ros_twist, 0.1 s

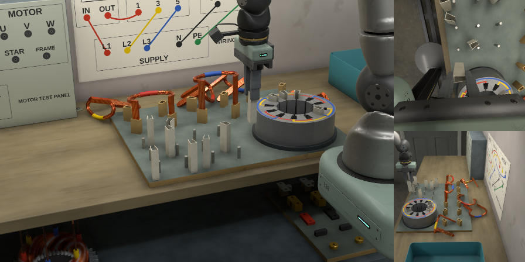R 183 -310 979, 0 0 -100, 1 -100 0, 22. Base. Camera 739 982 1532, -28 -86 -42, -95 32 -2

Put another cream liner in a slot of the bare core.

twist: {linear: {x: -0.223, y: -0.026, z: 0.027}, angular: {x: 0.00, y: 0.00, z: 0.00}}
gripper: {position: 0.020}
cmd_vel: {linear: {x: 0.000, y: 0.000}, angular: {z: 0.00}}
